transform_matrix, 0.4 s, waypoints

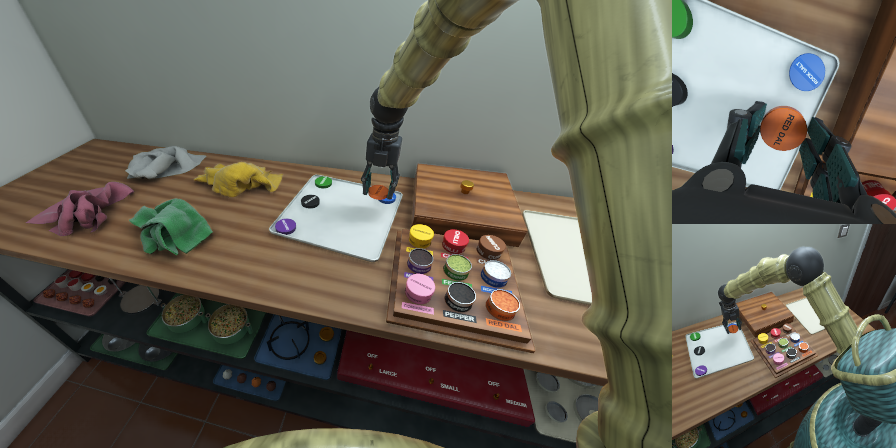R 827 -104 912, 1 0 -100, -28 -96 0, 56. Base. Head 1 41. Camera 135 2 1381, 75 2 -66, 2 -100 0
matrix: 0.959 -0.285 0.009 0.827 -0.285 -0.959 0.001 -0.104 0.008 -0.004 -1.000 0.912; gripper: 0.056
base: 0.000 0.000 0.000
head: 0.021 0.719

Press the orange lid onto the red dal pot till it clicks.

matrix: 0.965 -0.263 -0.001 0.705 -0.263 -0.965 0.001 -0.184 -0.001 0.000 -1.000 0.914; gripper: 0.047
